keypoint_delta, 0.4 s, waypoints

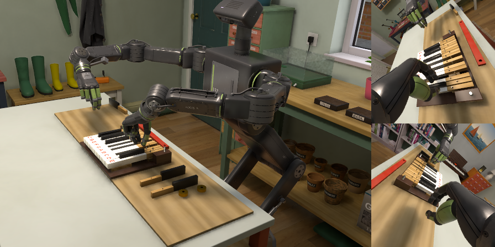R -342 555 1438, 11 98 -17, 45 -20 -87, 19, tips 15 30 124, 24 63 125, 7 64 125, -10 40 66, -22 39 59. L -133 574 1172, 2 100 7, 76 3 -65, 14, tips 15 -32 124, 23 -61 125, 6 -61 125, -10 -40 66, -22 -39 59. Base. Camera 675, 1 40 92, 100 -4 0

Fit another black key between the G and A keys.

R501500500497500503502499495t500500500i500500500m500499500r500500500l501500499 L524497479495500522487501484t501501500i500500500m500501500r500500500l500500500 B500500500
